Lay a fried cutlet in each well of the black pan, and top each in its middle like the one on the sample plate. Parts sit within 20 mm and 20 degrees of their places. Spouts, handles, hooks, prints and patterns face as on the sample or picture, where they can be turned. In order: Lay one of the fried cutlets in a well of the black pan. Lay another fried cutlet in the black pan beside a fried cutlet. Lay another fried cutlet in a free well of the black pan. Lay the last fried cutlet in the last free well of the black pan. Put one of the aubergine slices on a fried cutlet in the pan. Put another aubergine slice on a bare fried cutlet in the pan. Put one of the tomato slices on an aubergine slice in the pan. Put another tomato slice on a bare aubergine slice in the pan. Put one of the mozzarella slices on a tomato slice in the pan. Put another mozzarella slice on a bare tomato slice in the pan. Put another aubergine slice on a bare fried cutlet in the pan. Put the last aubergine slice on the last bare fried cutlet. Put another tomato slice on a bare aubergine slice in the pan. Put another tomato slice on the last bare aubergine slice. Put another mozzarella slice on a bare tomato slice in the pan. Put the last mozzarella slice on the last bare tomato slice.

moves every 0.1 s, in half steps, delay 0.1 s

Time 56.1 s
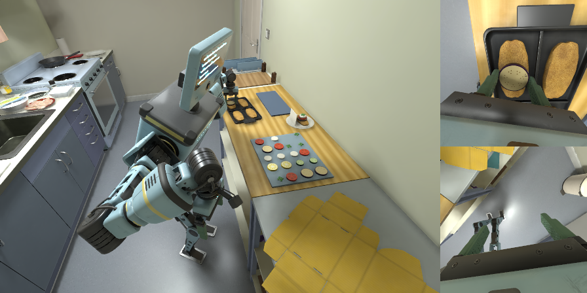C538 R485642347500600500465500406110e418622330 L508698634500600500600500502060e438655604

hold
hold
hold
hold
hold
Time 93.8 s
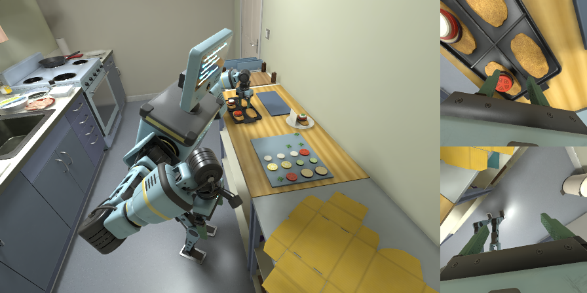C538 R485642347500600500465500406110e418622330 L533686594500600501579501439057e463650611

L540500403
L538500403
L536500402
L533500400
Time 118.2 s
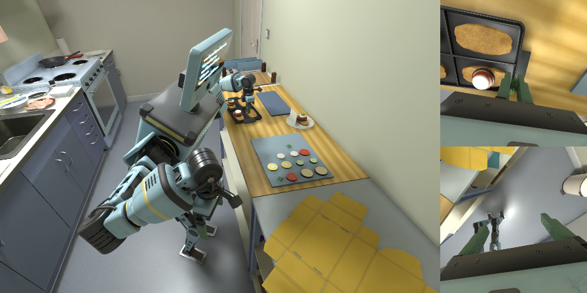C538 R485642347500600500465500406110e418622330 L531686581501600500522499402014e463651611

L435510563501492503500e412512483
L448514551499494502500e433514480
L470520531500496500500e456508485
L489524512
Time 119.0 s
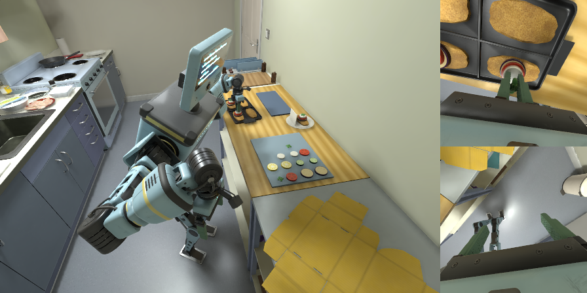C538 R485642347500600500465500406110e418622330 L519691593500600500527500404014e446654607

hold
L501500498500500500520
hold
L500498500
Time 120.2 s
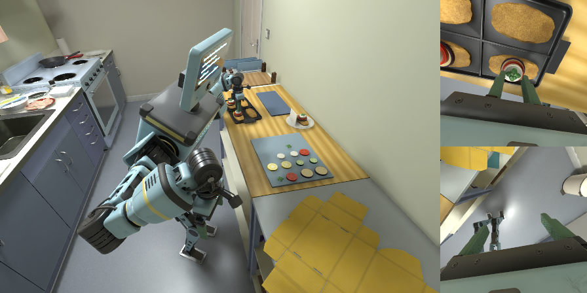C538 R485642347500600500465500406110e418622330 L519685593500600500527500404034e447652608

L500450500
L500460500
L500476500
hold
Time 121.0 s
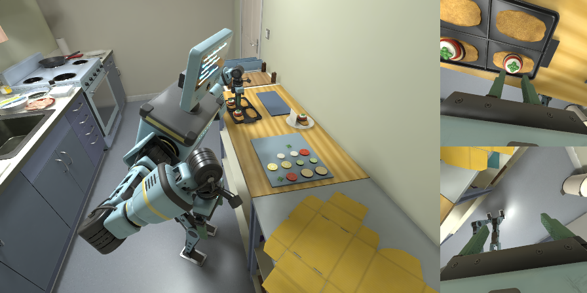C538 R485642346500600500465500406110e418622329 L520677592500600500526500404034e450648608

B520481469
B527474459
L502498492502500501500 B529472456
B527475460
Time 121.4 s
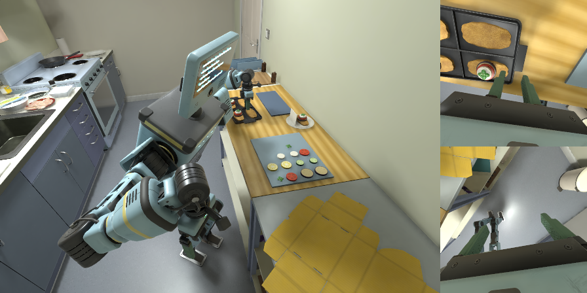C538 R476642327500600500454500411110e407622319 L539677567500600500515500401034e470648592

L498500504 B520481470
B510490484
hold
hold
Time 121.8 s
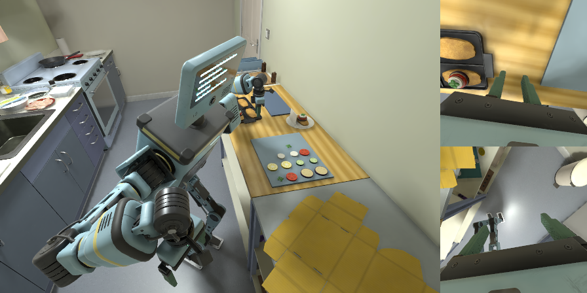C538 R470642317500600500449500414110e401622313 L547676554500600501509501400034e481648583

hold
hold
hold
hold
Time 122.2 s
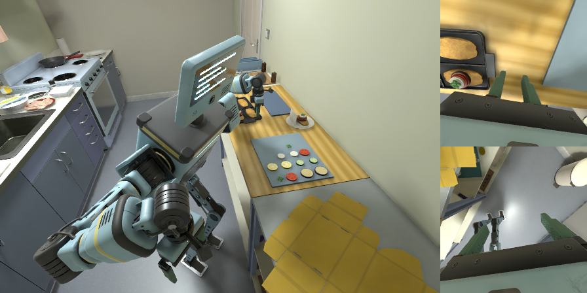C538 R471642318500600500449500414110e401622314 L547677555500600500510500400034e480648583

hold
L513504484500500500540
L530506461500500500540
L544508439500500500535
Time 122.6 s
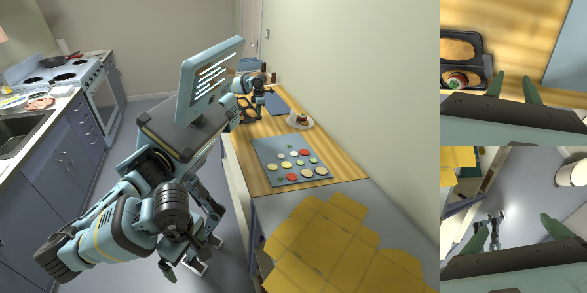C538 R470642319500600500449500414110e401622314 L550677551500600500510500400054e485647584

L555512423
L559514414
L560514409
L555514409
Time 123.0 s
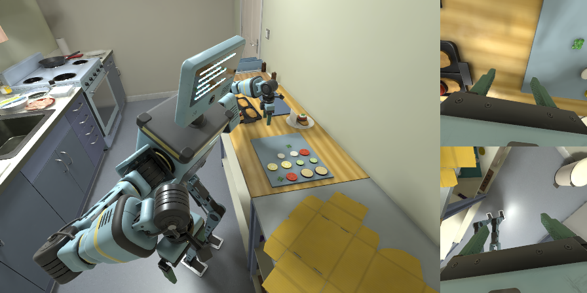C538 R470642319500600500449500414110e402622314 L563680533500600500510500400075e506643582

L554514407
L552512406
L550512406
L546512405
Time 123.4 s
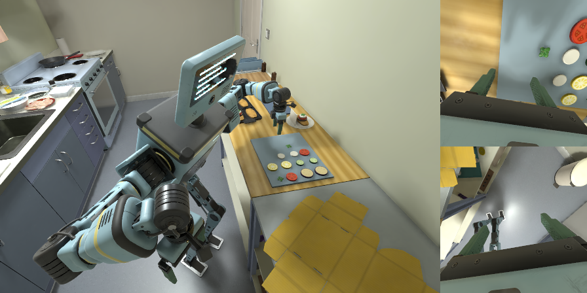C538 R470642319500600500449500414110e401622314 L574683512500600500510500400075e529639574

L544514404
L542514400
L539514401499500502500
Re500500500 L537512400e574468421
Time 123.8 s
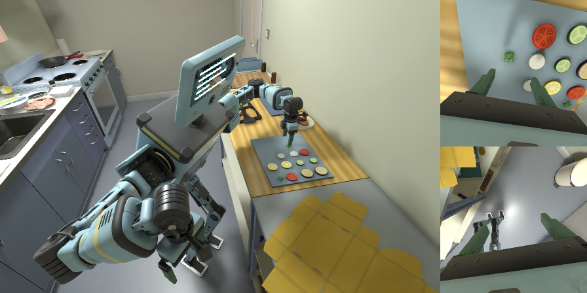C538 R470642319500600500449500414110e401622314 L583686490500600501510501400075e549635558

L536512399e565466417
L531512399
L528514397
L528514397
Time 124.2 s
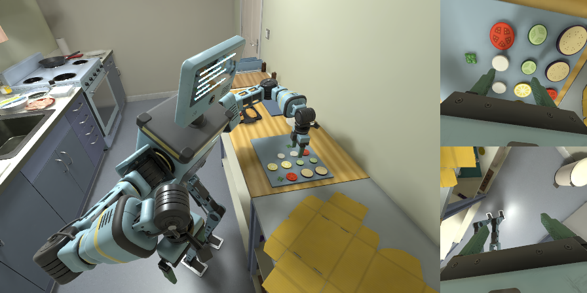C538 R470642319500600500449500414110e402623314 L591689468499600501510501400075e562629539

L526516400
Re500500500 L519520413e530506418
L512522430
L508524455
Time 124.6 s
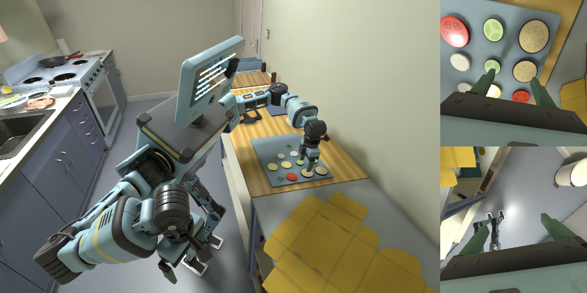C538 R470642318500600500449500414110e402623314 L595693448499600501510501400075e569629520

L505522478
L501514494e501498494
hold
hold
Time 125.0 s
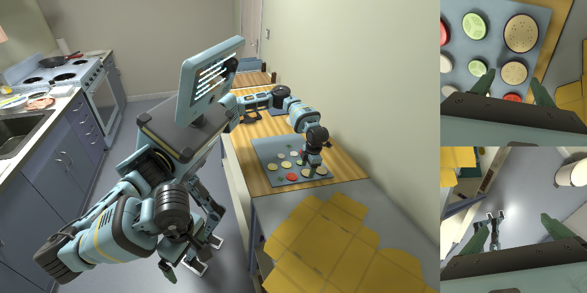C538 R470642319500600500449500414110e402622314 L596696445500600500510500400075e570629517

L500500500
L502502501500500500492
L504504500
L506508501
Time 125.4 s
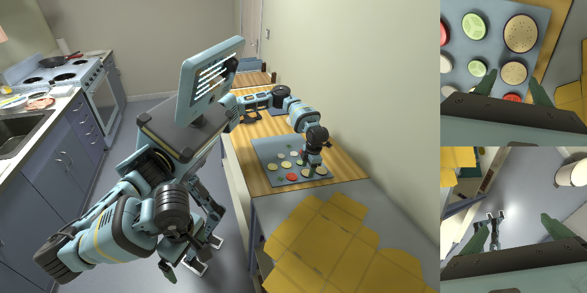C538 R470642319500600500449500414110e402623314 L596696445500600500510500400067e570630517

L504516500
L502522501
L500518500
L501510498
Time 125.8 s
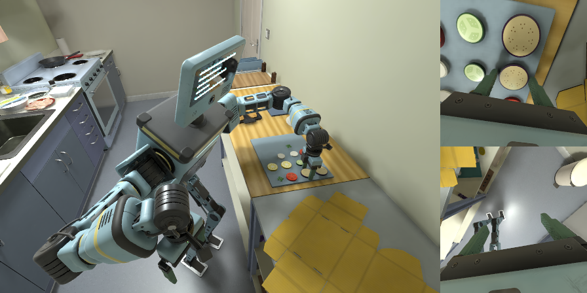C538 R470642319500600500449500414110e402623314 L597700446500600500509500400067e570631516

hold
L500504500
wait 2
L500500500500500500492
L500498500
hold
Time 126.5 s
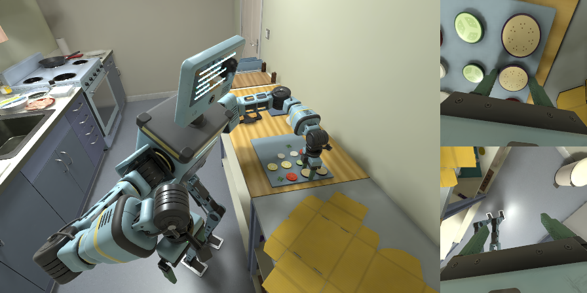C538 R470642319500600500449500414110e402623314 L597700445500600500510500400060e570631516

hold
hold
hold
L499478506
L495460518
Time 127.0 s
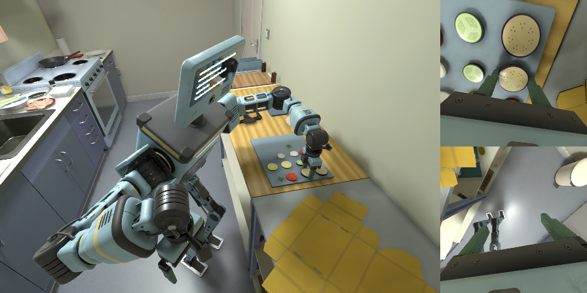C538 R470642319500600500449500414110e402623314 L597700446500600500510500400060e570630517

L484462548
L472474583
L467486600e466510602
L467494605e454518603
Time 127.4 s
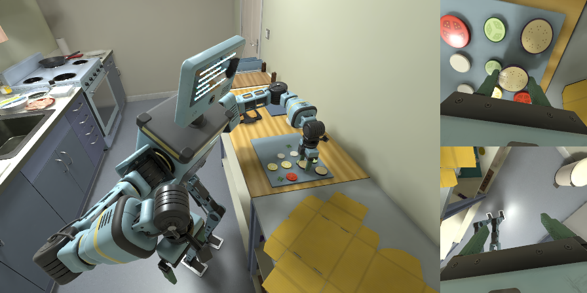C538 R470642318500600500449500414110e402623314 L592692459500600500510500400060e565629533

L467500605
L465500604
L465500604
L467500605
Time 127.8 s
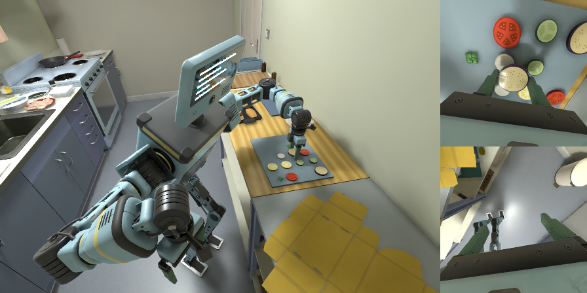C538 R470642319500600500449500414110e402623314 L585692482500600500510500400060e552633555

L467500605
L465500604500500500500
L465500604
L465502604
